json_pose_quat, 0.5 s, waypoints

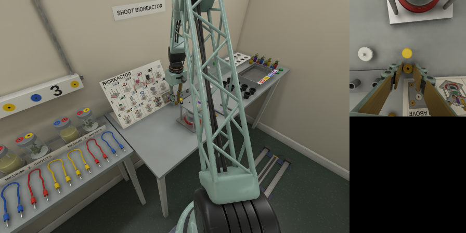R 701 -452 27, -1 0 -100, 18 98 0, 33. Base. Camera 41 155 738, 54 -48 -69, -67 -74 0
{"arm": {"position": [0.701, -0.452, 0.027], "rotation": [0.002, -0.089, -0.996, 0.001], "gripper": 0.033}, "base": [0.000, 0.000, 0.000]}

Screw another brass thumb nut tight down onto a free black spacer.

{"arm": {"position": [0.701, -0.452, 0.050], "rotation": [0.002, -0.089, -0.996, 0.002], "gripper": 0.023}}
